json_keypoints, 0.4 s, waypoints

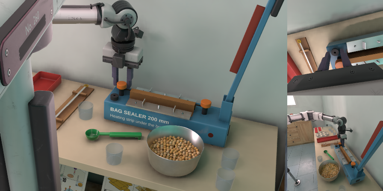R 771 -239 96, 7 -2 -100, -26 -97 0, 32. Base. Camera -300 -310 710, 85 0 -52, 4 -100 7
{"arm": {"points": [763.2, -236.8, 216.0, 778.1, -214.1, 96.2, 764.7, -264.6, 96.3]}, "base": [0.0, 0.0, 0.000]}

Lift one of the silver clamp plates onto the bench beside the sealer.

{"arm": {"points": [733.1, -273.0, 254.9, 750.3, -230.2, 134.9, 726.7, -319.3, 135.1]}, "base": [0.0, 0.1, 0.000]}
